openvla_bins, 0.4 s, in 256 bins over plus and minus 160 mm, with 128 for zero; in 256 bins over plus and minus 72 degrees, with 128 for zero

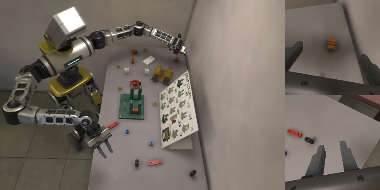R -168 277 942, 37 84 40, -72 53 -44, 29. L 277 -340 1550, 18 6 98, 90 38 -19, 110. Base. Camera 1166, 6 -59 -80

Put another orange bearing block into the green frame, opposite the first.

128 128 128 128 128 128 67 130 126 127 130 128 124 255 128 128 128
